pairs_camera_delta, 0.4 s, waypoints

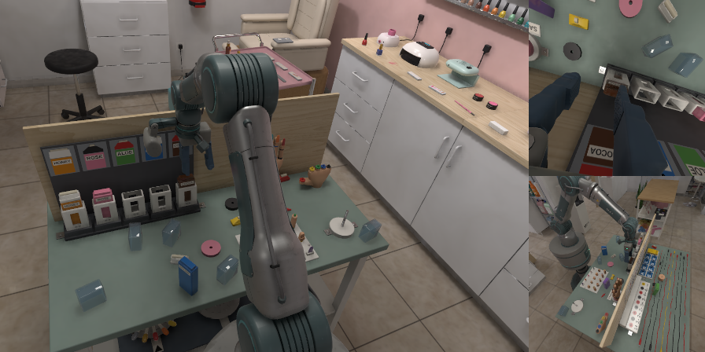R -226 -20 1096, -13 75 65, -90 18 -40, 56. Base. Camera 878, 12 -77 -63

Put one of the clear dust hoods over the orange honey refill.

position x=+149 y=+31 z=+4 rotation rx=+0.5 ry=-2.3 rz=-1.6 | base forward=+0 left=+0 turn_left=+0.0
